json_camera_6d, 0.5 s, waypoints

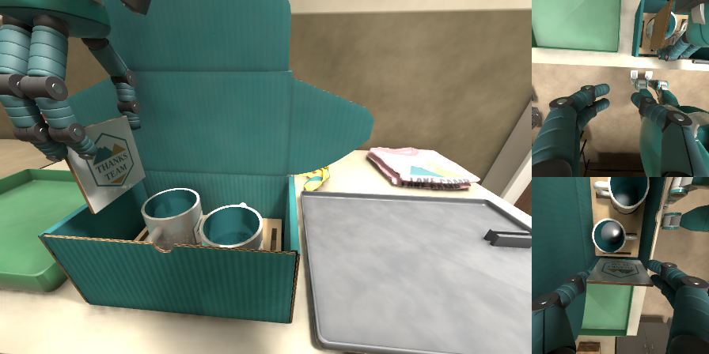R -179 -54 225, -1 88 47, 1 47 -88, 83, tips 0 -52 145, 12 45 147, -12 51 146. L -291 -116 72, 0 88 48, 100 4 -8, 29, tips 0 24 145, 12 -23 146, -12 -23 146. Base. Head 6 29. Camera 279, 0 -88 -48
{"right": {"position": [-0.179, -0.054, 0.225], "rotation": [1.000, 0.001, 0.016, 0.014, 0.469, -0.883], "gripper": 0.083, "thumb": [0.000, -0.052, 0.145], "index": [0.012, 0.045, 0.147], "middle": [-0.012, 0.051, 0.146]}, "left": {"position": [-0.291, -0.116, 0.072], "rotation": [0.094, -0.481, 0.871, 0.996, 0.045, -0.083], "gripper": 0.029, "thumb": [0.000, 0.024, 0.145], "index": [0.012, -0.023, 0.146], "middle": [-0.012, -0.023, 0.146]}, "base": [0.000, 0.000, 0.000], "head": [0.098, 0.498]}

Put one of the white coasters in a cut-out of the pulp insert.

{"right": {"position": [-0.190, -0.055, 0.228], "rotation": [1.000, 0.008, 0.015, 0.010, 0.475, -0.880], "gripper": 0.068, "thumb": [0.000, -0.049, 0.145], "index": [0.012, 0.045, 0.147], "middle": [-0.012, 0.045, 0.146]}, "left": {"position": [-0.290, -0.117, 0.071], "rotation": [0.095, -0.474, 0.875, 0.995, 0.045, -0.084], "gripper": 0.030, "thumb": [0.000, 0.024, 0.146], "index": [0.012, -0.023, 0.147], "middle": [-0.012, -0.023, 0.147]}, "base": [0.000, 0.000, 0.000], "head": [0.097, 0.497]}
